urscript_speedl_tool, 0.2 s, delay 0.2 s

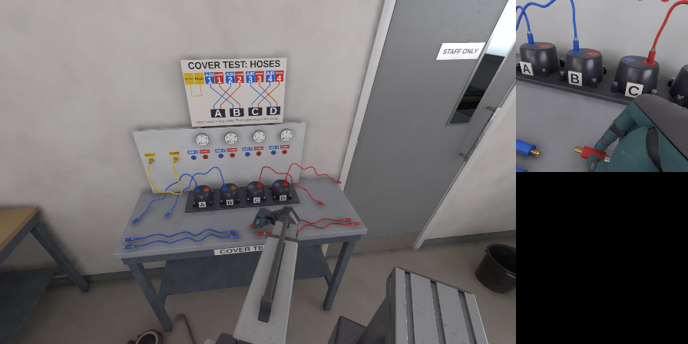R -15 815 730, -55 83 -3, -9 -3 100, 0, tips 18 39 120, 16 60 122, 6 33 78, -8 29 72, -17 28 68. Base. Head -64 35. Camera 1696, 0 58 82, 100 0 0

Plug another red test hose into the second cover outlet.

speedl(in_tool([0.013, 0.004, -0.021, 0.00, -0.02, -0.03]), a=5)
rq_move(255)
set_thumb([0.000, 0.000, 0.000])
set_index([0.000, 0.000, 0.000])
set_middle([0.000, 0.000, 0.000])
set_ring([0.000, 0.000, 0.000])
set_little([0.000, 0.000, 0.000])
set_base([0.000, 0.000, 0.00])
set_head([0.00, 0.00])
